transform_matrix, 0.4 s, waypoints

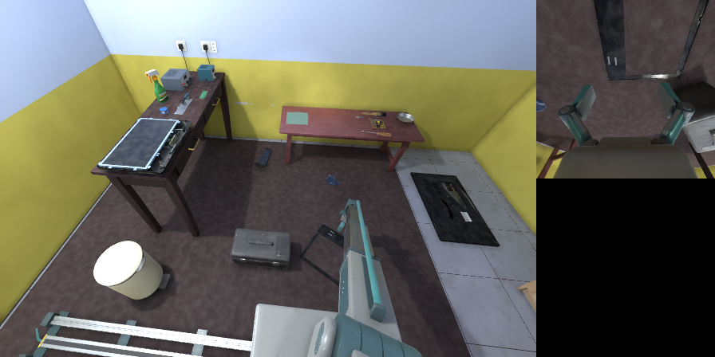R 792 -254 283, 1 0 -100, -84 54 0, 96. Base. Head 6 49. Camera 32 177 1575, 66 7 -75, 10 -100 0
matrix: -0.538 -0.843 0.005 0.792 -0.843 0.538 0.004 -0.254 -0.007 -0.002 -1.000 0.283; gripper: 0.096
base: 0.000 0.000 0.000
head: 0.099 0.852

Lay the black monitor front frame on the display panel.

matrix: -0.538 -0.843 0.004 0.792 -0.843 0.538 0.003 -0.254 -0.005 -0.002 -1.000 0.283
base: -0.001 -0.073 0.000
